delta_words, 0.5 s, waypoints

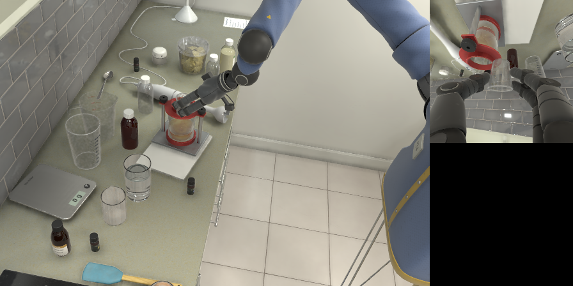R -18 885 1190, -62 71 34, -50 -2 -87, 39, tips 0 -34 176, 15 26 178, -15 29 178. Base. Camera 2022, 6 66 75, 100 -8 0

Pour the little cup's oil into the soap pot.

R left 16 down 80 near 81 cw 1 close 15t500508498i500494498m500494498 B500500500
